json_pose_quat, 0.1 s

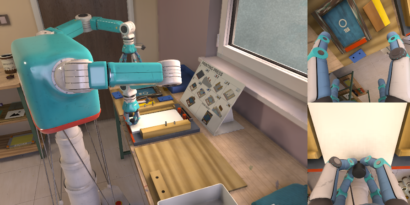R 302 -95 46, 0 -3 -100, -88 -47 1, 13, tips 0 -13 121, 13 0 122, 0 13 122, -12 0 122. L 471 211 235, 0 0 -100, 0 -100 0, 126, tips 0 73 123, 73 0 123, 0 -73 123, -73 0 123. Base. Camera -134 -1009 703, 46 75 -48, 84 -54 -3
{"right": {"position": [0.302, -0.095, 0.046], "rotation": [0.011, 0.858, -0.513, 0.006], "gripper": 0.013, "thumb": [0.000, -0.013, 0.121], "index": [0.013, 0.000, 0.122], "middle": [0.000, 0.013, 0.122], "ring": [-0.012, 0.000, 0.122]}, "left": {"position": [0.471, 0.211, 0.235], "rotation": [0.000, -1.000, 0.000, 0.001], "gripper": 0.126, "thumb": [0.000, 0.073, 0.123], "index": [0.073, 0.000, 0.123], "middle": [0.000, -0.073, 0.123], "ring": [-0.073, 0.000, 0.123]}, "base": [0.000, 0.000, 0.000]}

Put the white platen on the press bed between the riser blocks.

{"right": {"position": [0.302, -0.096, 0.049], "rotation": [0.009, 0.858, -0.513, 0.007], "gripper": 0.016, "thumb": [0.000, -0.015, 0.120], "index": [0.015, 0.000, 0.121], "middle": [0.000, 0.014, 0.122], "ring": [-0.014, 0.000, 0.122]}, "left": {"position": [0.470, 0.211, 0.236], "rotation": [0.000, -1.000, 0.000, 0.000]}}
